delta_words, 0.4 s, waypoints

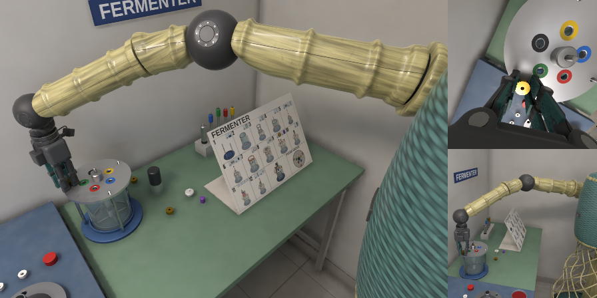R -472 580 643, 1 100 0, 83 -1 -56, 22. Base. Camera 784, -1 59 80, 100 2 0

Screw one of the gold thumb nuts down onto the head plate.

R left 3 up 3 near 1 tipaway 1 cw 41 open 15 B500500500
